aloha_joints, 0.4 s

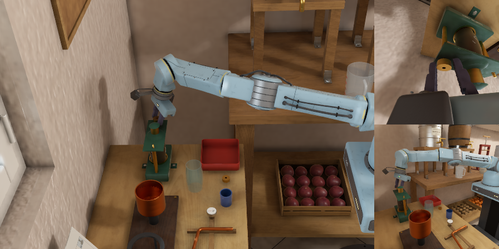R joints 4 79 -63 29 47 86 90, 819 -182 170, 31 3 -95, -53 84 -14, 30. Torso joints 582. Camera 544 1181 1224, 10 -78 -62, -100 -7 -6
[0.064, 1.384, -1.096, 0.503, 0.822, 1.497, 1.578, 0.42, 0.582]

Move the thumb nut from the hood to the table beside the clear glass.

[0.021, 1.383, -1.129, 0.535, 0.819, 1.453, 1.039, 0.23, 0.582]
